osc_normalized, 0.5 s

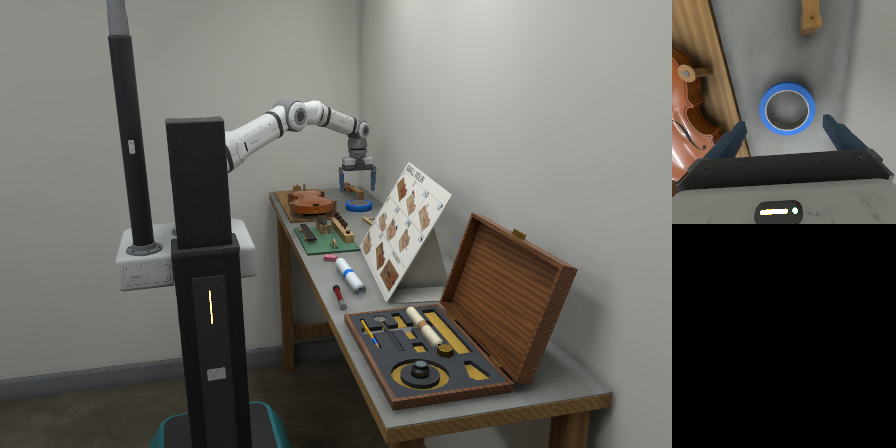R 486 -606 82, 0 1 -100, -5 -100 -1, 110. Base. Camera -1547 43 582, 92 -26 -29, -27 -96 -1

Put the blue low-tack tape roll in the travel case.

[0.000, 0.000, -0.009, 0.000, 0.000, 0.000, -1.00, 0.000, 0.000, 0.000]
